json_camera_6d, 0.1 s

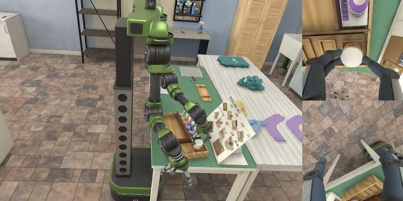R 130 398 1096, -7 83 56, -89 -31 35, 126, tips 0 -75 146, 12 74 147, -12 74 147. L 309 263 1362, -10 83 55, 99 5 11, 46, tips 0 31 144, 12 -33 146, -12 -33 146. Base. Camera 1866, 7 -83 -56
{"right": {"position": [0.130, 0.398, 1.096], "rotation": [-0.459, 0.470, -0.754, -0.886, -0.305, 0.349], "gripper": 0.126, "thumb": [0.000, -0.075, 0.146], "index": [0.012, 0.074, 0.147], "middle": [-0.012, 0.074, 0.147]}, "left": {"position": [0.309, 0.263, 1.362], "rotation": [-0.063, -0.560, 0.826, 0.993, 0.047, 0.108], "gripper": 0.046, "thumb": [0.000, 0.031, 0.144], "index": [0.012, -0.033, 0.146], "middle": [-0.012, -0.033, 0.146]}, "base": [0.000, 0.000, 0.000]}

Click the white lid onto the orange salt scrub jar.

{"right": {"position": [0.130, 0.399, 1.096], "rotation": [-0.459, 0.470, -0.754, -0.886, -0.305, 0.350], "gripper": 0.126, "thumb": [0.000, -0.075, 0.146], "index": [0.012, 0.074, 0.147], "middle": [-0.012, 0.074, 0.147]}, "left": {"position": [0.310, 0.264, 1.363], "rotation": [-0.063, -0.560, 0.826, 0.993, 0.048, 0.108], "gripper": 0.031, "thumb": [0.000, 0.002, 0.133], "index": [0.012, -0.008, 0.139], "middle": [-0.012, -0.008, 0.139]}, "base": [0.000, 0.000, 0.000]}
